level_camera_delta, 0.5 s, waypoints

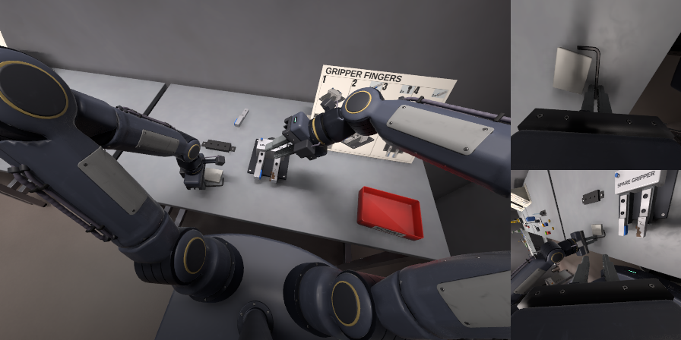R 49 409 311, -69 71 15, 69 71 -15, 25. L -192 632 324, 0 100 0, 2 0 -100, 6. Base. Head 13 58. Camera 644, 0 85 52, 100 0 0

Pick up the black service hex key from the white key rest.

R500500500 L500501501500500500503 B500500500
